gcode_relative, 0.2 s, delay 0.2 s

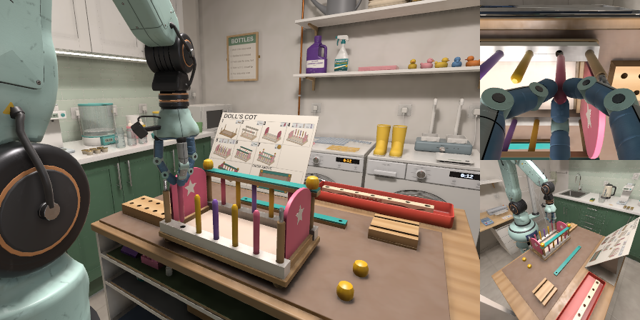R 313 95 173, 1 0 -100, 50 86 0, 7, tips 0 -11 147, 10 6 147, -10 6 147. Base. Camera -90 -329 354, 81 54 -24, 55 -84 -1

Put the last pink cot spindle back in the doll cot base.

G91 G1 X-0.1 Y-0.4 Z-13.1 A0.0 B0.0 C0.0 S0.0
